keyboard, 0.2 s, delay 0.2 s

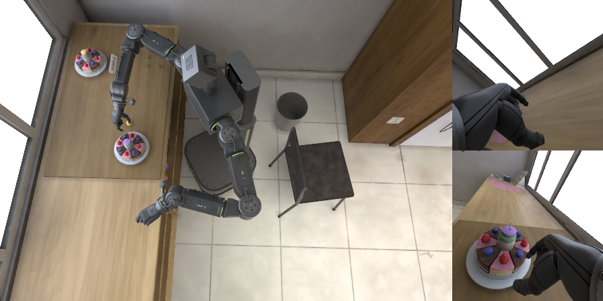R -481 1525 671, 26 94 -21, -62 0 -79, 28, tips 12 11 105, 12 67 105, 6 36 62, -8 33 55, -18 33 50. L -310 1389 188, -32 93 -20, 79 38 49, 36, tips 12 -5 105, 12 -72 105, 5 -36 62, -8 -33 55, -18 -33 50. Base. Camera 2434, 2 94 33, 100 -2 0

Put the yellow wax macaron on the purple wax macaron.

R> a3 f14 w14 i1 q1 j1 x1 little 0 0 1
